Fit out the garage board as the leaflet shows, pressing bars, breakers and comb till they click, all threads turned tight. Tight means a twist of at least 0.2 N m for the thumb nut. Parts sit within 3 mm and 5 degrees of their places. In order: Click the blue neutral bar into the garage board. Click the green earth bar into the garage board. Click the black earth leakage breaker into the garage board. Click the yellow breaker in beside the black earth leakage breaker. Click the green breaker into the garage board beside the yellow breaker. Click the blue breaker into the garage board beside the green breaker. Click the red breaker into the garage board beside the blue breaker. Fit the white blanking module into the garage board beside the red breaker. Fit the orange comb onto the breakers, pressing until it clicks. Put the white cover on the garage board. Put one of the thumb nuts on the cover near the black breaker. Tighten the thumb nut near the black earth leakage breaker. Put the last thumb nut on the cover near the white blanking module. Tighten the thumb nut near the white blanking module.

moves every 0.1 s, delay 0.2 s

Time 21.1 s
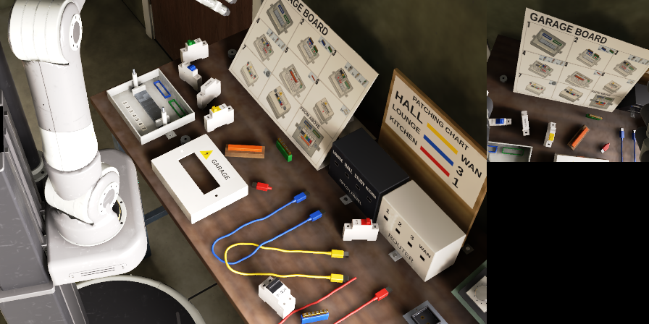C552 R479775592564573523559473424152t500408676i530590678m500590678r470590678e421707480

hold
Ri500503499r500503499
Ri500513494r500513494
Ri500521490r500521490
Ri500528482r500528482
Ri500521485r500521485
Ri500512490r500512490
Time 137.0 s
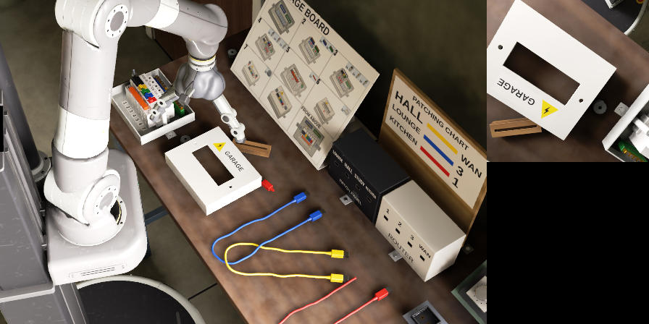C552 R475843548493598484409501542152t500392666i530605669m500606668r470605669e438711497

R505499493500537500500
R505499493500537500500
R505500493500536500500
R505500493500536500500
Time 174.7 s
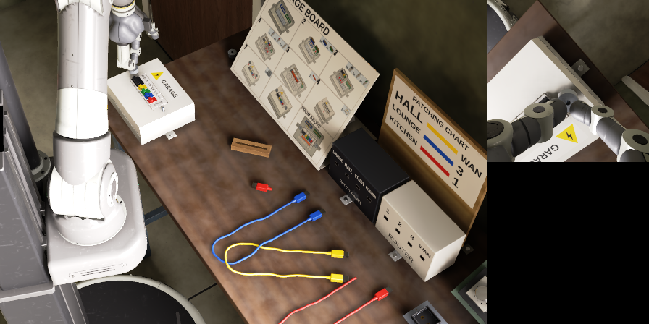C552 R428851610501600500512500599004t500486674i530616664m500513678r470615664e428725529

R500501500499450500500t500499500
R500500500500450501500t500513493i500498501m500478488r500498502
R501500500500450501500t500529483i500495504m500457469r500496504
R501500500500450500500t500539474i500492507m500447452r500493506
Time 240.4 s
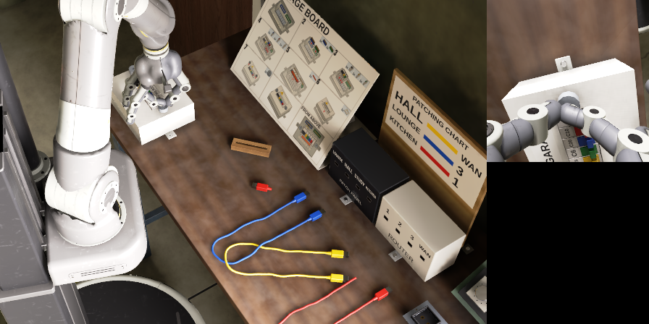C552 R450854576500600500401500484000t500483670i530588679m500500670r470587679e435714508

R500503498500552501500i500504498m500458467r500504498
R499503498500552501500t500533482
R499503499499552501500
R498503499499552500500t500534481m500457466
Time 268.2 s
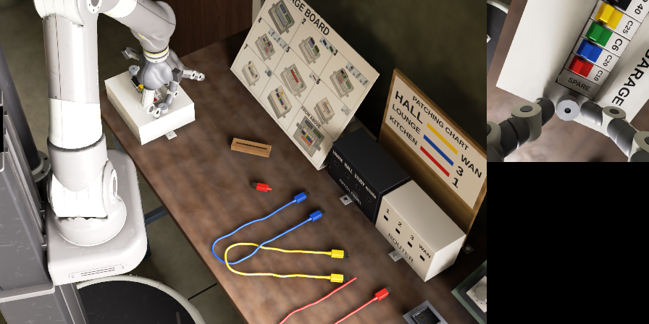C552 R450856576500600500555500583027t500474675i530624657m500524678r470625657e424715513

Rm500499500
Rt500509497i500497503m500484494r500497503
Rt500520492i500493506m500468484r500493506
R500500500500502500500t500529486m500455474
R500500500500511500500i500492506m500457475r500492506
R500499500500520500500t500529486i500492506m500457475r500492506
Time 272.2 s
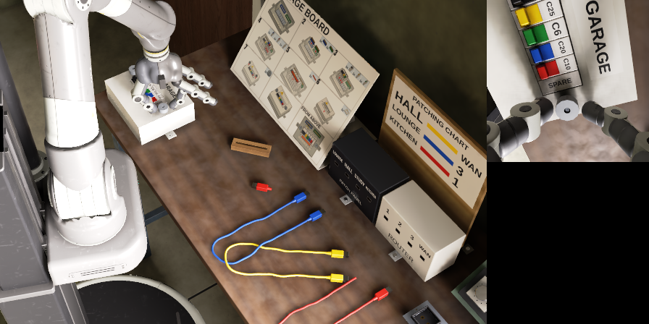C552 R450856576500600500597500523029t500472676i530624658m500525678r470624658e419716514

hold
hold
hold
hold
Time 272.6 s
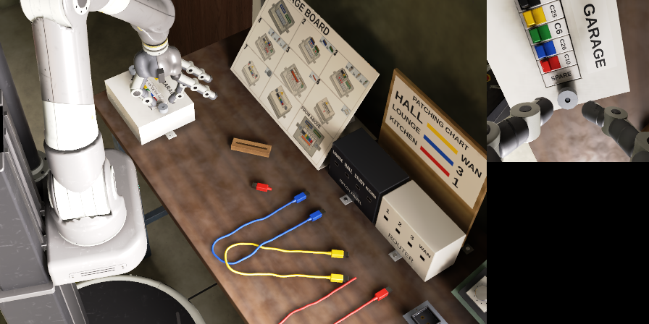C552 R450850576500600500597500523029t500472676i530624657m500525678r470624657e419714510

R500494500t500491500m500509500
R500486500t500485500m500515500
R499474497502500500500
R499463495503500500500
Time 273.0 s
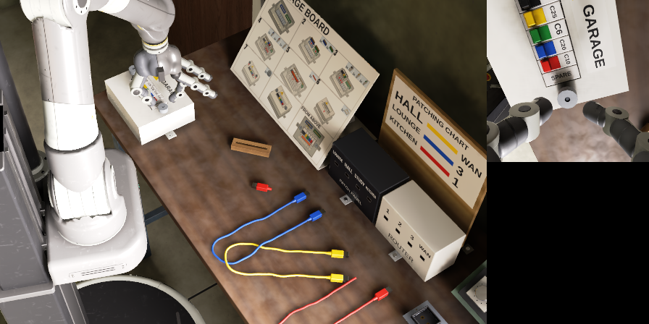C552 R450849576500600500597500523036t500469676i530624657m500529678r470624657e419713510

R498457493503500499500m500504500
R498457493502500499500
R499465496501500500500
R500475499
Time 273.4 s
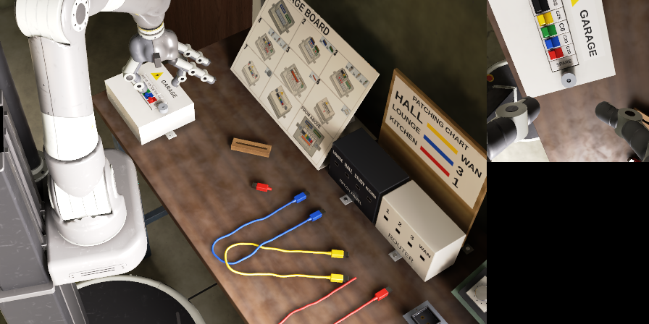C552 R449832573501600504597498523059t500458676i530624657m500540678r470624657e421709495

R500488500
hold
hold
hold
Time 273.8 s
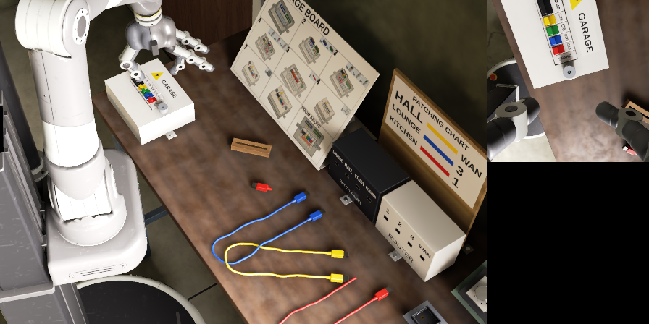C552 R449823573501600505597498523059t500458676i530624657m500540678r470624657e423707486

hold
hold
R500501500
hold
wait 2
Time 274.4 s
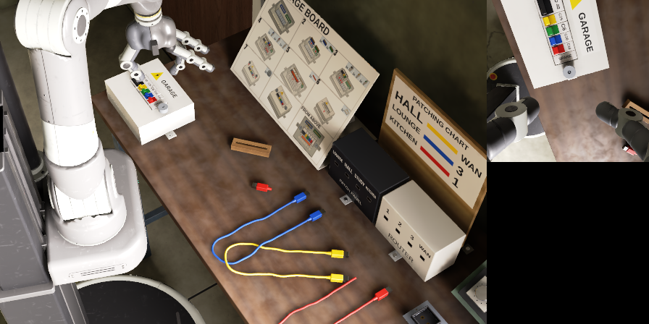C552 R449823573501600505597498523059t500458676i530624657m500540678r470624657e423707486

hold
hold
hold
hold
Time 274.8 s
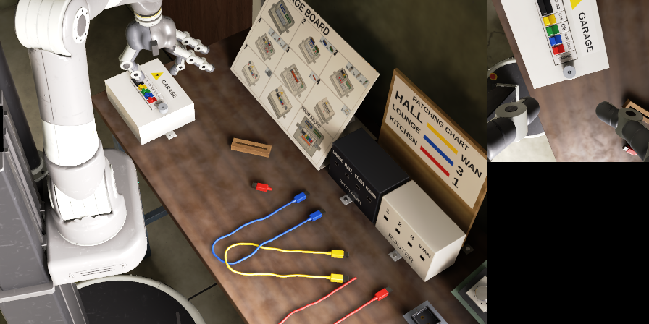C552 R449823573501600505597498523059t500458676i530624657m500540678r470624657e423707486

hold
hold
hold
hold
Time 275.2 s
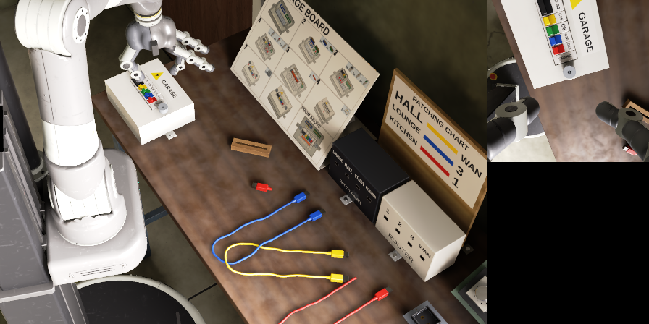C552 R449823573501600505597498523059t500458676i530624657m500540678r470624657e423707486

done
